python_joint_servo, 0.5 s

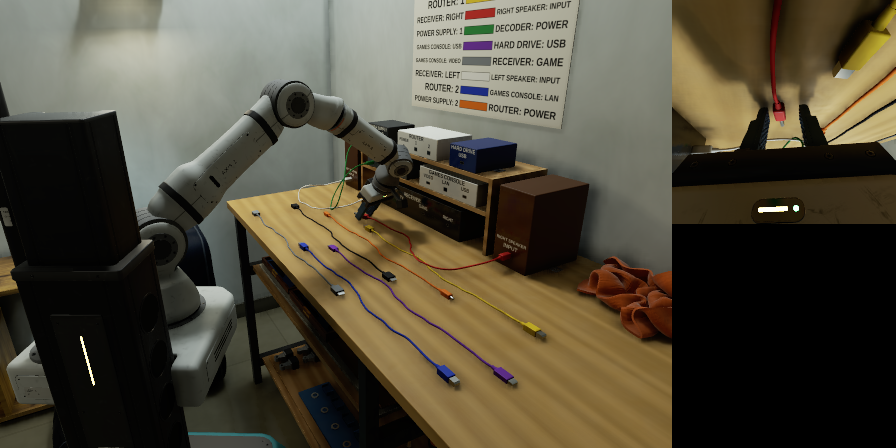R joints 52 48 76 39 66 -117, 549 -423 18, 41 41 -82, -71 71 0, 36. Torso joints 353. Base. Camera -763 -423 491, 93 6 -36, 5 -100 -3
arm.servo_j([0.912, 0.845, 1.332, 0.676, 1.151, -2.043])
arm.gripper.move(0.036)
torso.move(0.353)
base.move(0.000, 0.000, 0.000)

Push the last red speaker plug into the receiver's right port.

arm.gripper.move(0.000)
